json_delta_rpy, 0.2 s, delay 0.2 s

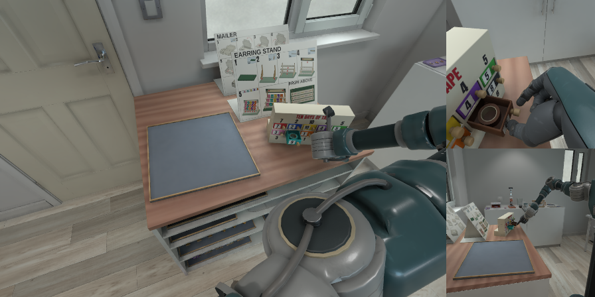R 119 -698 886, 38 -52 -77, -81 -58 0, 13, tips 15 27 124, 15 67 126, 7 43 70, -10 41 63, -22 39 57. Base. Head -50 48. Camera 100 -67 1422, 43 -51 -74, -77 -64 0

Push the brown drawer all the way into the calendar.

{"arm": {"position": {"x": -1.2, "y": 1.8, "z": 8.0}, "grip": 0.13, "middle": {"middle_x": 0.5, "middle_y": -0.1, "middle_z": 1.0}, "ring": {"ring_x": 0.1, "ring_y": 0.1, "ring_z": 0.9}}}
